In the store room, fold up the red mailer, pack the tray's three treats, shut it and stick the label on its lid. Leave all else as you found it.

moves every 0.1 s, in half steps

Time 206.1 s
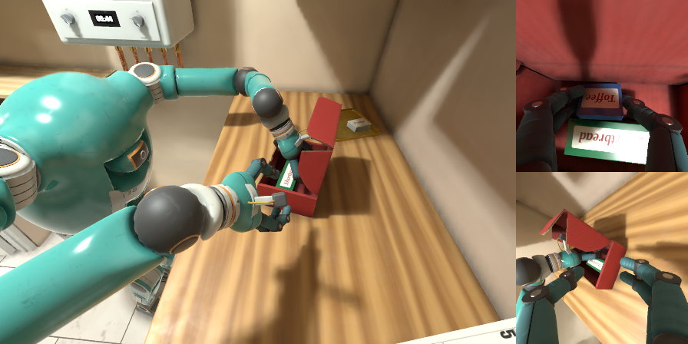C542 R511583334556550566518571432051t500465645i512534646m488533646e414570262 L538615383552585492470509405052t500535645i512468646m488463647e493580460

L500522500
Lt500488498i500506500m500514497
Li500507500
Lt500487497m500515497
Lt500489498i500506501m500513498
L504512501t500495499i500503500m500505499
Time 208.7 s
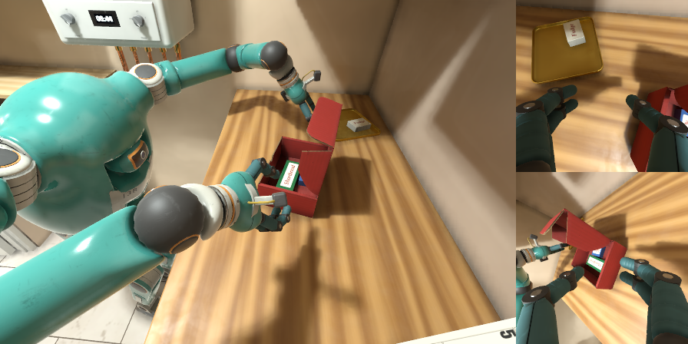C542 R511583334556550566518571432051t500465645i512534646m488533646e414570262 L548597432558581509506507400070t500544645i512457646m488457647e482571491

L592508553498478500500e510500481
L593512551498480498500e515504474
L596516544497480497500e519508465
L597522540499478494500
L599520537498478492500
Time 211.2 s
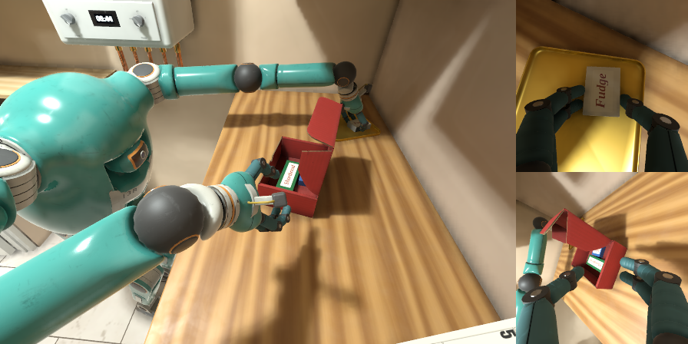C542 R511583334556550566518571432051t500465645i512534646m488533646e414570262 L594616455547585523539504408049t500532646i512468647m488465647e494575455

Lt500500499i500499500m500505500
Lm500505500
Lm500505500
Lt500488498i500510498m500508498
L500496500t500476494i500519496m500516496
L493474497501500496500t500469489i500524493m500522493
L484452493503502493500t500473490i500522494m500520494
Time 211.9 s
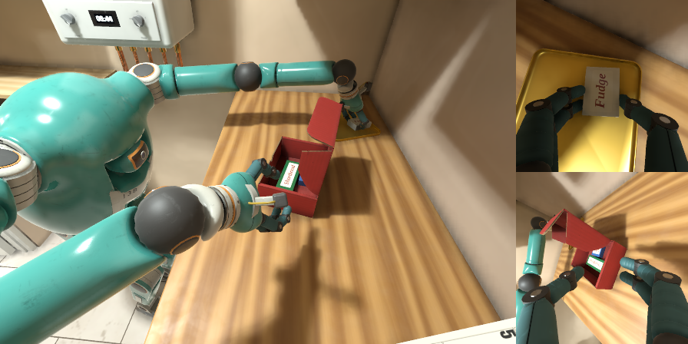C542 R512583334556550566518571432051t500465645i512534646m488533646e414570262 L593612454548584523539503408044t500530645i512469646m488469646e493575458

L464452488501506496500t500475492i500521495m500519495e489490570
L444466478500510500500t500478493i500519495m500517496e483492580
L431474475498512502500t500480494i500518496m500516496
L419472469499514504500t500481494i500517496
L408466465499516504500t500481495i500516496m500515497
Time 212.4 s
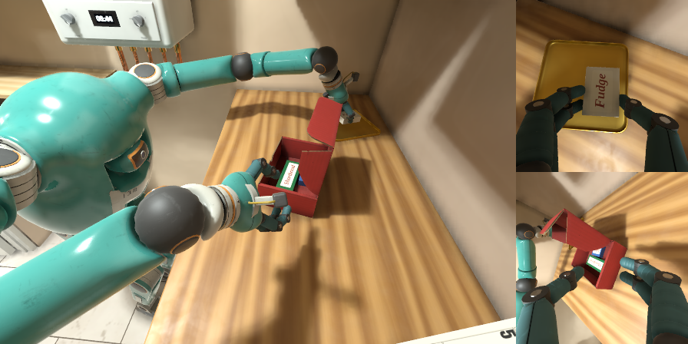C542 R512583334556550566518571432051t500465645i512534646m488533646e414570262 L576603447551584518529504404044t500530645i512469647m488469646e488573477

L403466462499518504500t500482495m500514497
L402470459498518502500
L403478452498520498500i500515497e477490544
L404486448499524494500t500482495e478490540
L404488446501524494500e482494531
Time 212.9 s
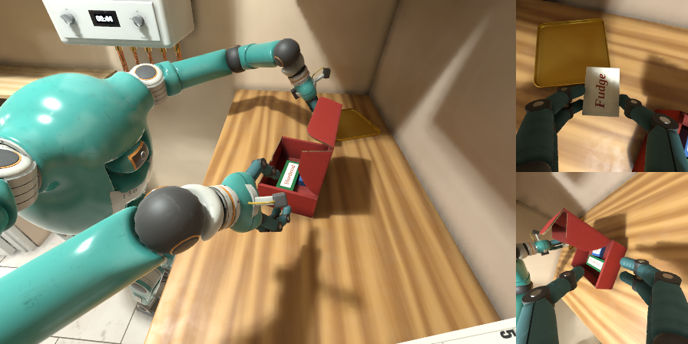C542 R511583334556550566518571432051t500465645i512534646m488533646e414570262 L550597435556583508510503401044t500530645i512469647m488469646e482571491

L406488446501524494500e486492522
L412488438501524494500
L423492431501526496500
L442494415500530500500
L458496403498530502500
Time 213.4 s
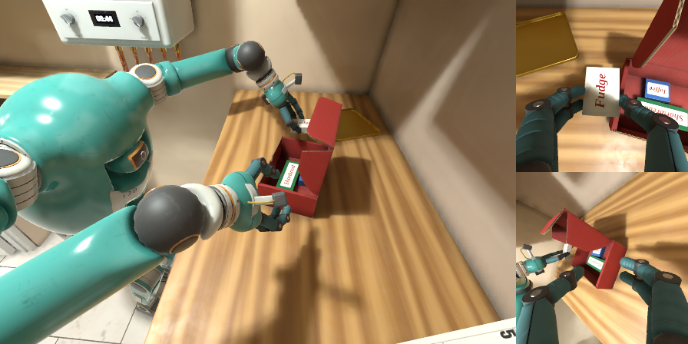C542 R511583334556550566518571432051t500465645i512534646m488533646e414570262 L531595415560580495486504401044t500530645i512469647m488469646e482570490

L470500394500526502500e534502431
L476504393500522502500
L480504392500516500500
L484508403500512500500t500483495m500513497
L491504443
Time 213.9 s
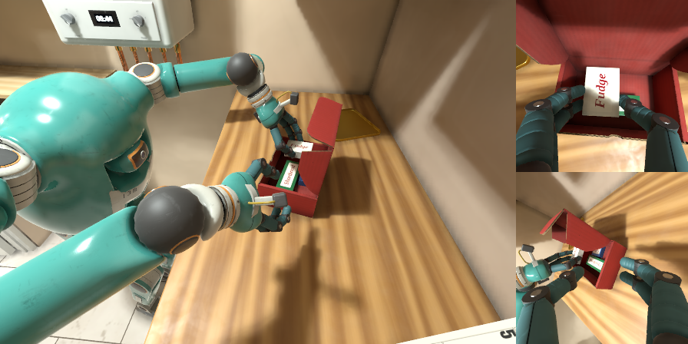C542 R512583334556550566518571432051t500465645i512534646m488533646e414570262 L526596387557581486470504405044t500530645i512469647m488469646e492572467

hold
L500500500
hold
L500506500498502502500
L504530499502502508500
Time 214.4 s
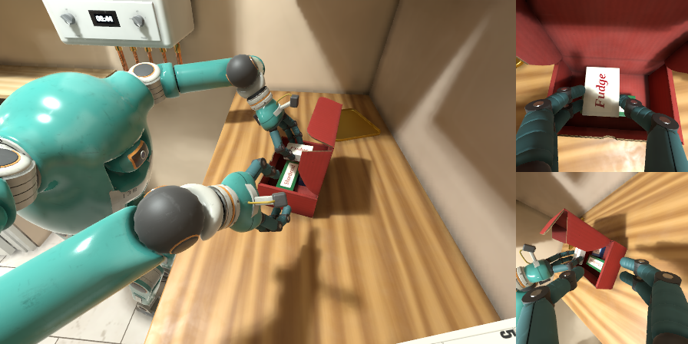C542 R511583334556550566518571432051t500465645i512534646m488533646e414570262 L526597387556581485469503405044t500530645i512469647m488469646e492573467

L508554498503500514500
L510564498503500512500e500524502
L506558499501500506500
L502540500
L498528500
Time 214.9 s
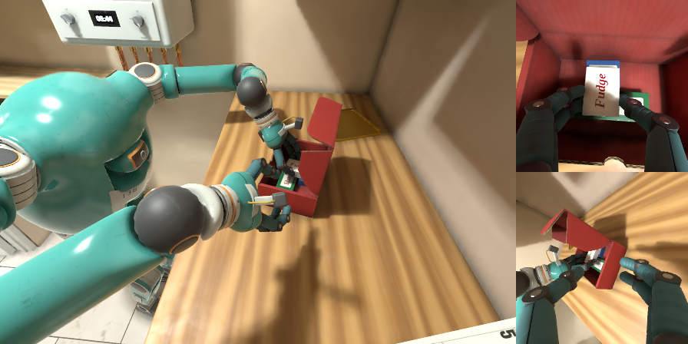C542 R511583334556550566518571432051t500465645i512534646m488533646e414570262 L527611387550585486469503405044t500530645i512469647m488469646e492579467

L500512500
hold
hold
L500504500500500502500t500488497i500511498m500510498
L500502500t500496500i500503500m500503500
Lt500501500i500499500m500499500
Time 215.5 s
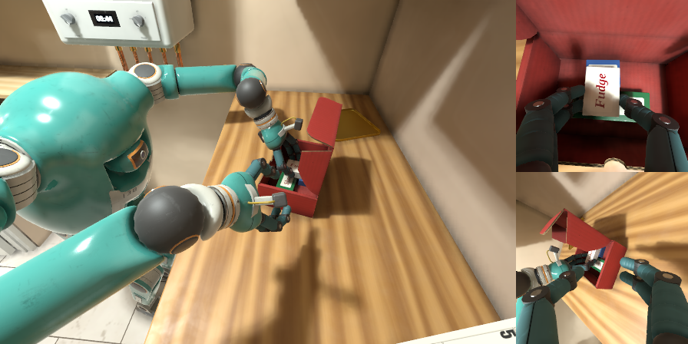C542 R511583334556550566518571432051t500465645i512534646m488533646e414570262 L527611387550585486469503405046t500531645i512468647m488468646e492579467

R503494503500498500500 L500498500t500502500i500498500m500498500
R515468521500494500500 L497476505500500498500t500503500i500497500m500496500
R528438541500492500500 L496448511497500495500t500505500i500496500m500496500
R536424549498486498500 L499430531488500492500t500507500i500495500m500495500
R541426546492480494500 L506430554479502497500
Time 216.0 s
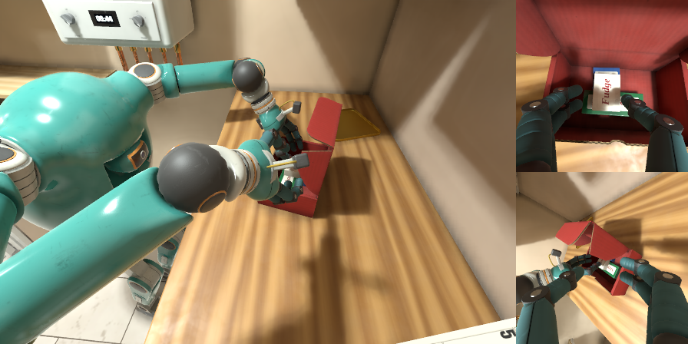C542 R517571342550550570524570433051t500465645i512534646m488533646e424567267 L527600391554582482469499405057t500538645i512463647m488463646e491576471

R550434538482466484500 L519448576466504506500t500503500e460490612
R556442530474452475500 L530466586458506516500e444500625
R555454525473450473500 L535478582459512519500e439506612
R550458523476454475500 L534480570463516517500
R549470534481466482500 L536484560468530513500
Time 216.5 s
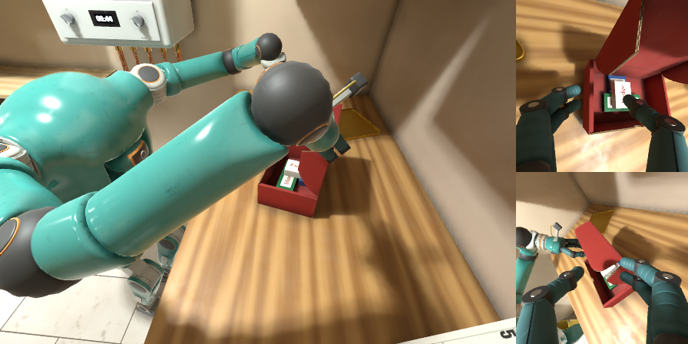C542 R531557351532556576564547439051t500465645i512534646m488533646e446560289 L534592411540576449462463415061t500539645i512462647m488462646e477576498

R551492560 L543486554472548511500
R551510571497498497500 L550488548473556508500
R546522559 L546490541475558506500
R541526546 L538492532477552505500
R542536540 L520496518486530501500
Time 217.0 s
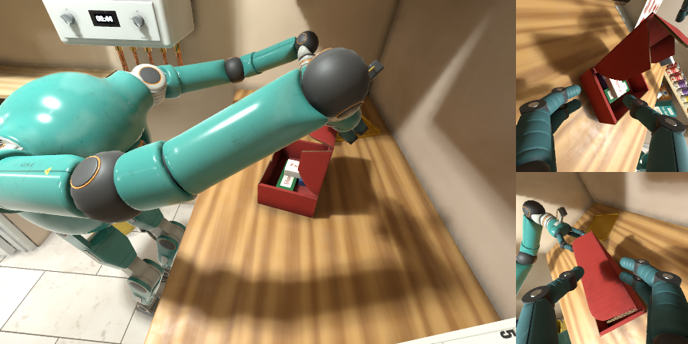C542 R542561367530557576567544440051t500465645i512534646m488533646e456556310 L544588421504562421433443452061t500539645i512462647m488462646e479583496

R538540532 L505500505496510499500
R523526519
L500500500
hold
hold
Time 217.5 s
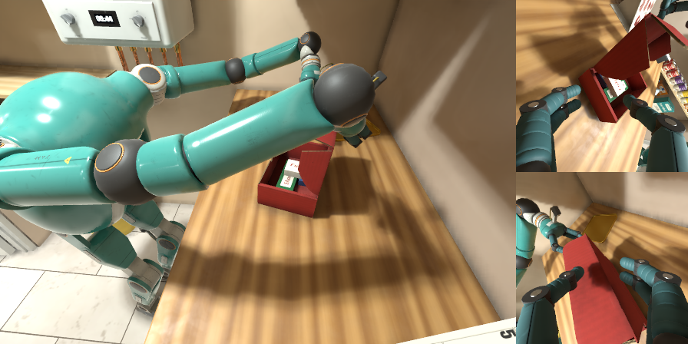C542 R546566370531557576567544440051t500465645i512534646m488533646e458557318 L544588422503561421432443453061t500539645i512462647m488462646e480583494

hold
R500502500501502504500
R495516505509516521500
R487530513516528533500
R471532515505516513500
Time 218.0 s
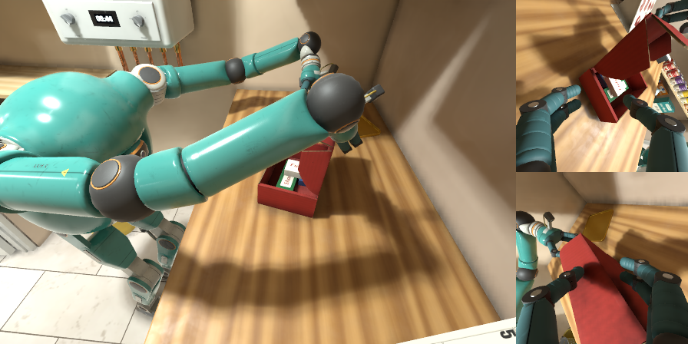C542 R544570372531557576552556436051t500465645i512534646m488533646e458561314 L544588422503562421432443453061t500539645i512462647m488462646e480583494

R456522516492496483500
R449520518484484467500
R447524518481480463500
R447530518479480462500
R451536517477478460500e473514453
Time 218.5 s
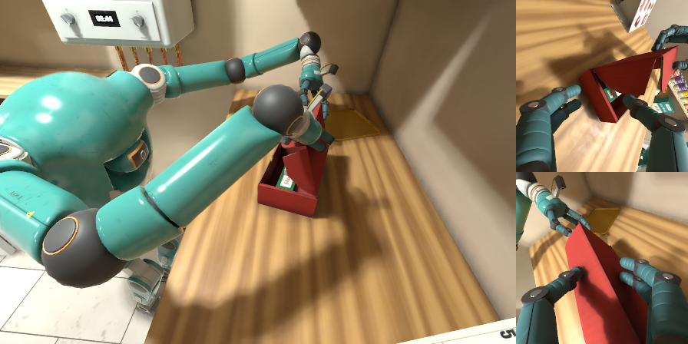C542 R531576376540557572574526438052t500464645i512534646m488534646e451568295 L544588422503562421432443453061t500539645i512462647m488462646e480583494

R456542516477474462500
R464548514477470462500
R472556511475468463500
R476558510475466463500
R477558507472464459500
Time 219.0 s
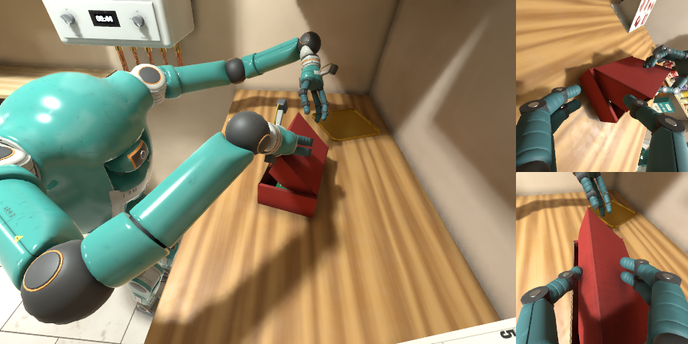C542 R522589379541557571590484460054t500463645i512534646m488535646e447574288 L544588422503562421432443453061t500539645i512462647m488462646e480583494

R481556506472464459500t500502500
R485548505485478477500t500503500
R487538507498496498500
R492526510511516520500m500497500
R499516513521528536500t500504500m500496500
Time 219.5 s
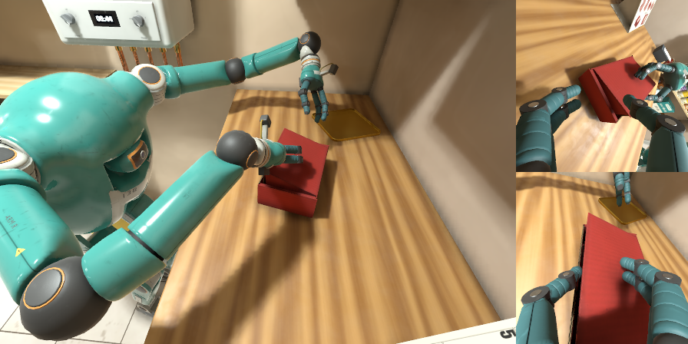C542 R517597381542557571591476466055t500463646i512534646m488538647e445579285 L544588422503562421432443453061t500539645i512462647m488462646e480583494

R505512511526534543500m500494500
R506510509526534543500e506494507
R507516505520526534500m500491500
R505516503511516520500t500501500m500493500
R501516504t500498500m500494500
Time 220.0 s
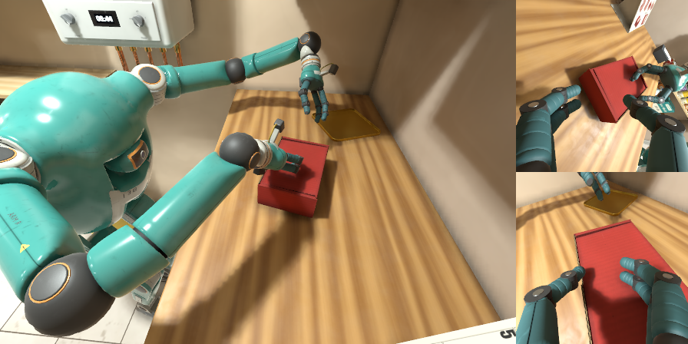C542 R518599383542557571583507445050t500467646i512534646m488534647e446579286 L544588422503562421432444453061t500539645i512462647m488462646e480583494

R498512502501502506500
hold
hold
hold
Re503516503
R499514504e506540509
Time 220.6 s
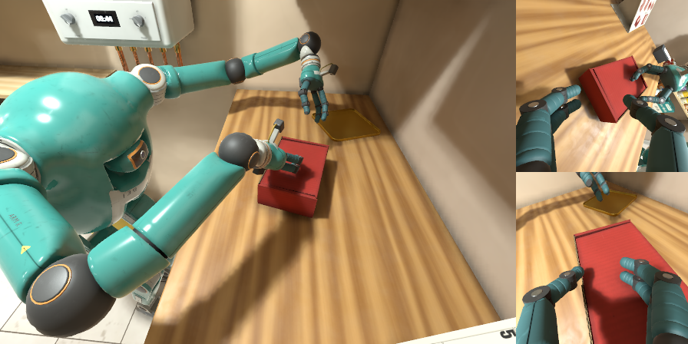C542 R518599383542557571583507445052t500465646i512534646m488534647e446580286 L544588422503562421432443453061t500539645i512462647m488462646e480583494

Re507556515
Rm500495499e509564521
Re508566525
Re509566531
Re508562533
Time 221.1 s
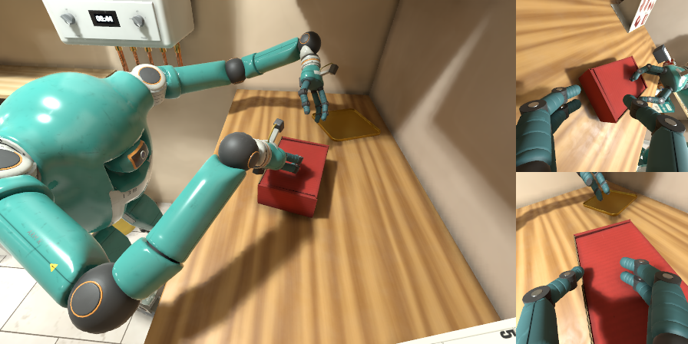C542 R518599383543557571583506445052t500465646i512534646m488534646e447594291 L544588422503562421432444453061t500539645i512462647m488462646e480583494

Re506558534
hold
Rm500494500
hold
hold
R494486499t500505500i500495500m500493500
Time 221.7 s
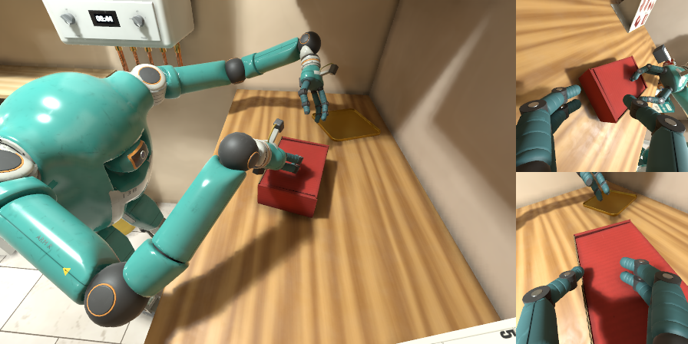C542 R518599383543557570583507445052t500465646i512534646m488534646e448601295 L544588422503562421432443453061t500539645i512462647m488462646e480583494

R488458492t500508500i500493501m500492501
R478438474509506504500t500509498i500494499m500495499
R465442453516514507500t500520494i500485497m500487497e475496463
R451450427525524509500t500504500i500495500m500496500
R441452411531530509500t500508498i500493499m500492499
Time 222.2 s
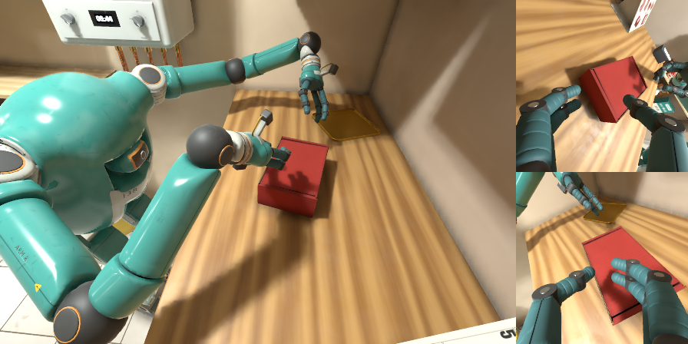C542 R509585370549550572574519436024t500480643i512521645m488521645e443599286 L544588422503562421432443453061t500539645i512462647m488462646e480583494

R435458404533532511500t500494503i500502502m500502502
R435462402534534513500
R437464402536536512500i500502501m500503501
R438466399536536512500e397520445
R439472395536536512500e393522454
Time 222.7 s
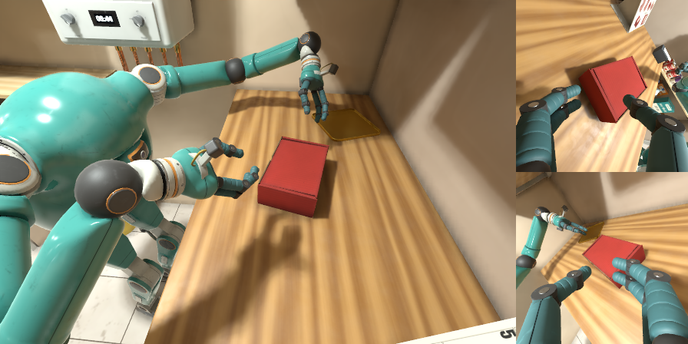C542 R493574343566535566547549427030t500476645i512523647m488523647e418603267 L544588422503561421432443453061t500539645i512462647m488462646e480583494

R441478394536538512500e391520461
R443484392536538514500e391524471
R444488390536538514500e396530485
R448494387536540512500e403536497
R450504386536540512500e411542506
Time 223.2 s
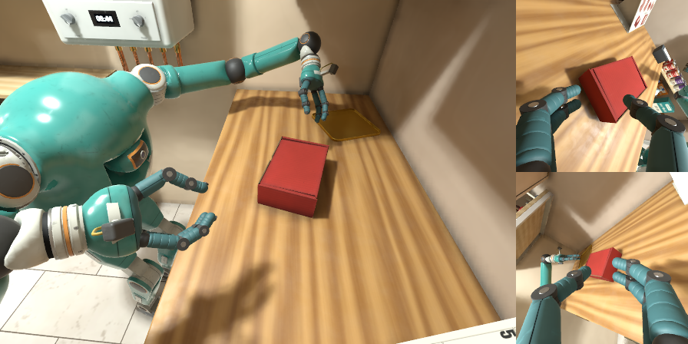C542 R479571313583526549514575436030t500476645i512523647m488523647e390610260 L544588422503561421432443453061t500539645i512462647m488462646e480583494

R452510386534540513500e423544513
R454516385534538513500e434542517
R455520385534538513500e439538520
R455528385532538513500e444536523
R457532385529538512500e450530524
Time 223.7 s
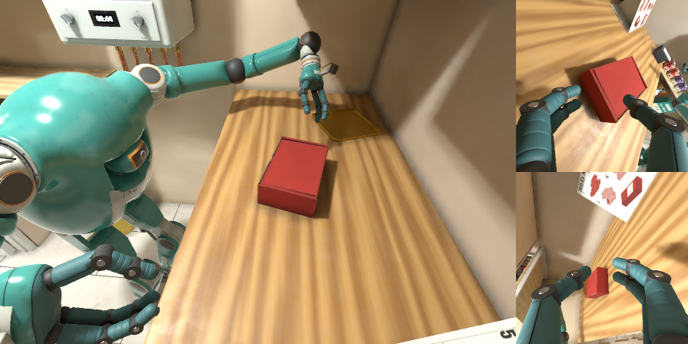C542 R466577279594526523484592464030t500476645i512523647m488523647e369623265 L544588422503561421432443453061t500539645i512462647m488462646e480583494

R460538386529538512500e453528521
R460540388529538512500e459522519
R461542390529536510500
R464546393527534510500
R465552393523532509500
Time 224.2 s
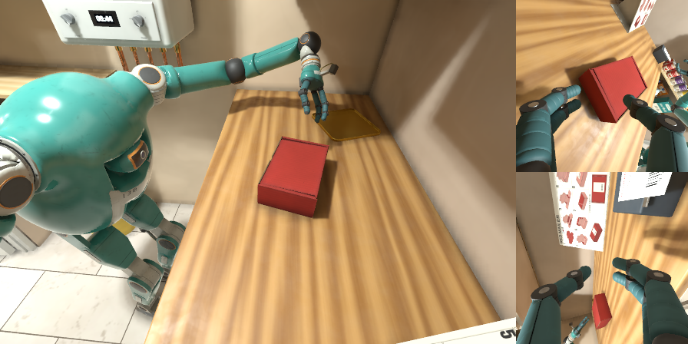C542 R458587252595532502468595493030t500476645i512523647m488523647e361627269 L544588422503562421432443453061t500539645i512462647m488462646e480583494

R465552393516524507500
R468554394509516504500
R476554393504510501500e501508506
R481552400e512506499
R490534437500504500500
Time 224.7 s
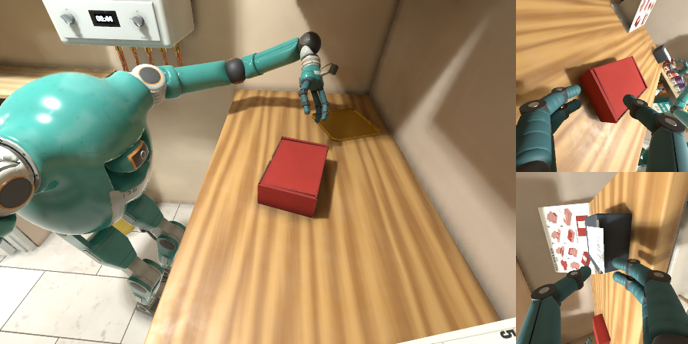C542 R451601224594534494466594503030t500476645i512523647m488523647e359629271 L544588422503562421432443453061t500539645i512462647m488462646e480583494

R497512478
hold
hold
hold
hold
R513502495
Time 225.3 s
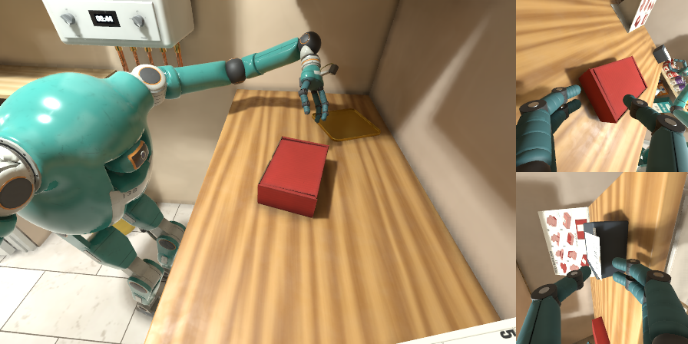C542 R451602223594534492466594503030t500476645i512523647m488523647e359629271 L544588422503562421432443453061t500539645i512462647m488462646e480583494

R526502490500502500500
R532500489500504500500
R530500487500504500500
R519500492
hold
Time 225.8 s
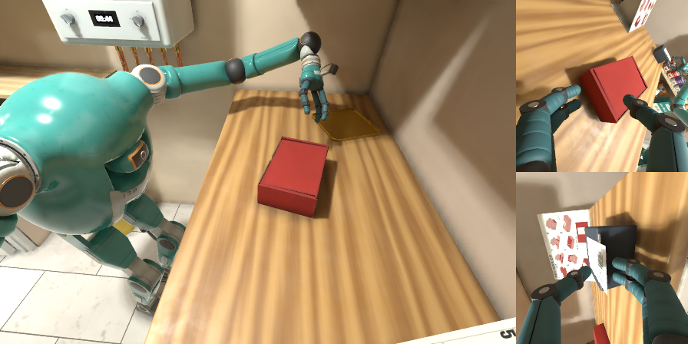C542 R458602221594534491466594504030t500476645i512523647m488523647e363628269 L544588422503562421432443453061t500539645i512462647m488462646e480583494

hold
hold
Rt500505500i500495500m500495500
hold
Rt500505500i500495500m500495500
Rt500505500i500495500m500495500
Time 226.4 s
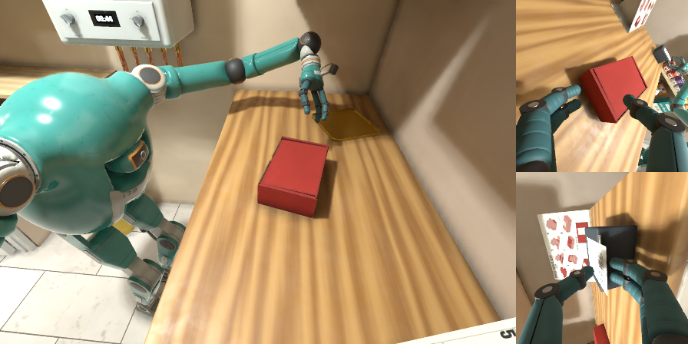C542 R458602220594534491466594504021t500480645i512518647m488519647e363628269 L544588422503562421432443453061t500539645i512462647m488462646e480583494

Rt500505500i500495500m500495500
Rt500505500i500495500m500495500
Rt500505500i500495500m500495500
Rt500505500i500495500m500495500
Rt500505500i500495500m500495500
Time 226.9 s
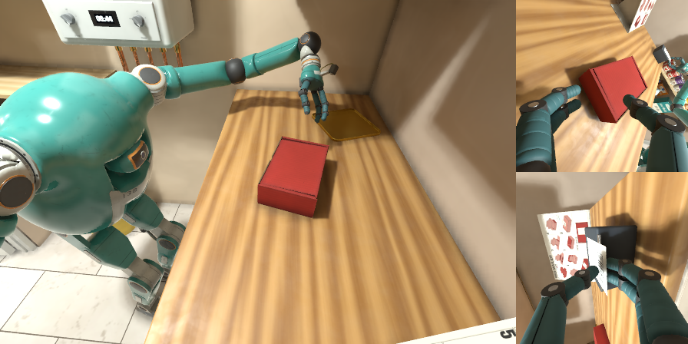C542 R458602220594534491466594504007t500487645i512512647m488512647e363628269 L544588422503562421432443453061t500539645i512462647m488462646e480583494

Rt500505500i500495500m500495500
Rt500505500i500495500m500495500
Rt500505500i500495500m500495500
Rt500508496i500493497m500494497
Rt500518489i500485492m500486492
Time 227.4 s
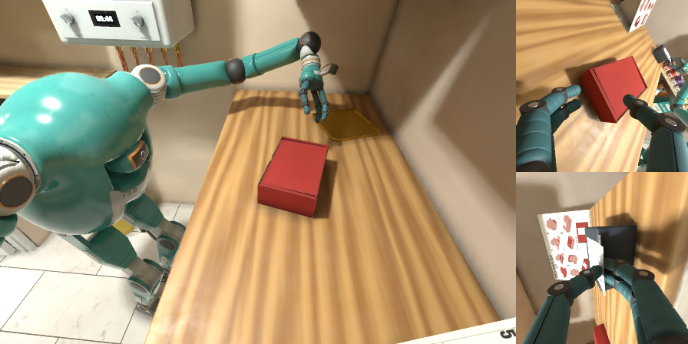C542 R458602220594534491466594504000t500492646i512507647m488507647e363628269 L544588422503562421432443453061t500539645i512462647m488462646e480583494

Rt500528481i500478487m500478487
Rt500527481i500478487
Rt500527482m500478488
hold
R500490500
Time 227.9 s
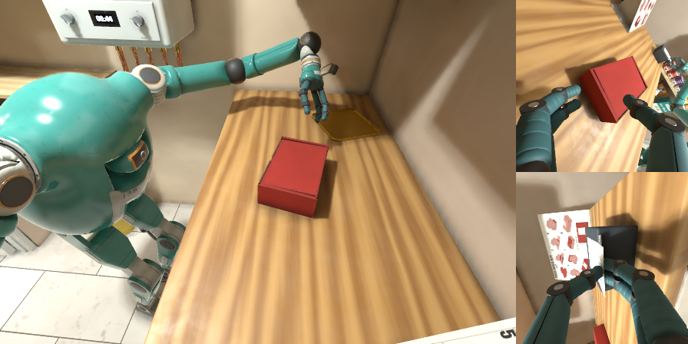C542 R458601220594534491466594504000t500494644i512506646m488506646e364627269 L544588422503562421432443453061t500539645i512462647m488462646e480583494

R506472499499500496500
R510456500498502492500
R514452499499502488500
R512452499499500486500
R512454497499500486500e524498497
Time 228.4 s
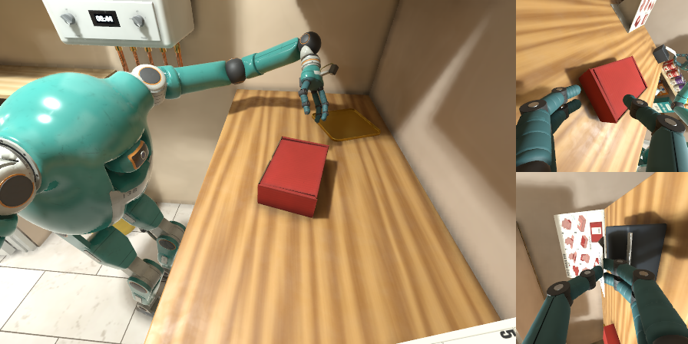C542 R461590220596525490475597503000t500494644i512505646m488506646e366625267 L544588422503562421432443453061t500539645i512462647m488462646e480583494

R506454499496500484500
R500454500496500482500
R496464501498500484500
hold
hold
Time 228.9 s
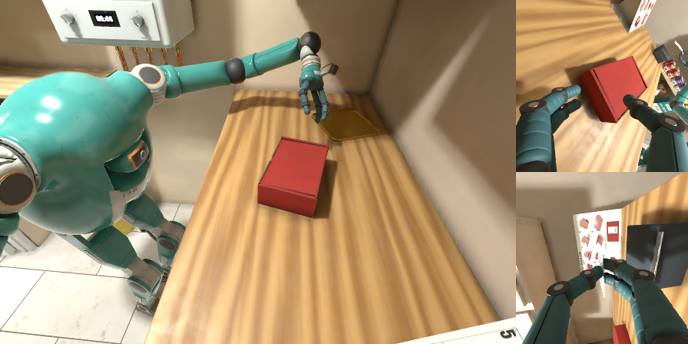C542 R461581220598514489486599502000t500494644i512505646m488506646e370626267 L544588422503562421432443453061t500539645i512462647m488462646e480583494

R500500500
hold
R516488515 Lt500495500i500505500m500505500
R543464537500500502500
R562448558501502504500 Lt500495500i500505500m500505500
